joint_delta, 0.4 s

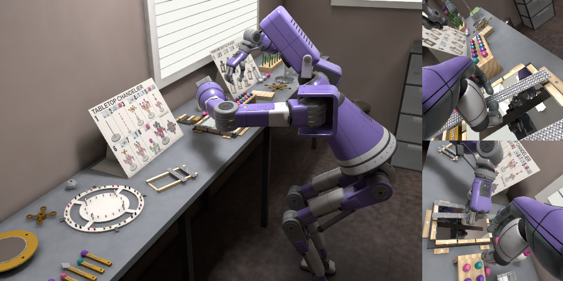R joints 148 74 -83 116 107 -75 1, 471 -231 204, 0 0 -100, 71 70 0, 35, tips 15 22 125, 23 71 125, 6 72 126, -10 40 66. L joints 123 16 -82 81 113 -63 -44, 512 -108 65, -2 -9 -100, 22 97 -9, 6, tips 18 -31 107, 19 -61 108, 7 -44 66, -10 -41 59. Torso joints 253. Base. Camera 76 1629 827, 25 -86 -45, -97 -26 -3

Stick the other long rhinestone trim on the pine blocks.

R500500500500500500500501t500499500i500499500r500500500 L486381502372515467518494t499498498i501505497m500500500r500500500 B500500500
